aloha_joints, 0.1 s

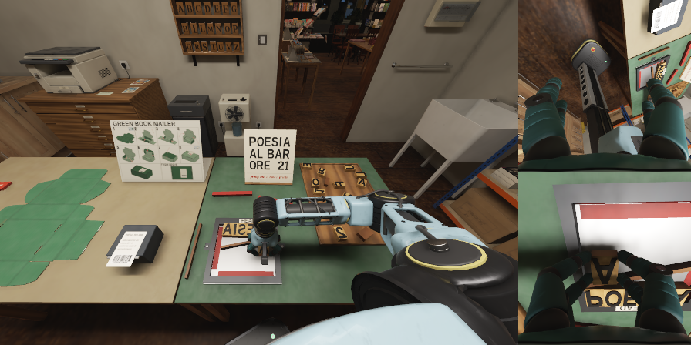R joints 38 49 -70 121 52 -89 2, 343 -153 42, -1 0 -100, 43 90 0, 33, tips 19 -25 130, 19 24 131, -19 25 131, -19 -24 131. L joints 95 119 -71 117 -57 109 -36, 245 433 349, 0 -39 -92, 72 -64 27, 112, tips 19 66 131, 19 -66 131, -19 -66 131, -19 66 131. Torso joints 800. Base. Camera 126 -33 654, 65 -30 -70, -42 -91 0
[1.649, 2.071, -1.244, 2.045, -0.991, 1.911, -0.623, 1.00, 0.019, 0.066, 0.131, 0.019, -0.066, 0.131, -0.019, -0.066, 0.131, -0.019, 0.066, 0.131, 0.671, 0.851, -1.220, 2.112, 0.911, -1.545, 0.039, 0.30, 0.019, -0.025, 0.130, 0.019, 0.024, 0.131, -0.019, 0.025, 0.131, -0.019, -0.024, 0.131, 0.800, 0.000, 0.000, 0.000]

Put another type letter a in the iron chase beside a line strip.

[1.649, 2.070, -1.244, 2.045, -0.991, 1.911, -0.623, 1.00, 0.019, 0.066, 0.131, 0.019, -0.066, 0.131, -0.019, -0.066, 0.131, -0.019, 0.066, 0.131, 0.664, 0.845, -1.226, 2.077, 0.899, -1.518, 0.017, 0.16, 0.019, -0.017, 0.128, 0.019, 0.010, 0.126, -0.019, 0.011, 0.127, -0.019, -0.010, 0.127, 0.800, 0.000, 0.000, 0.000]
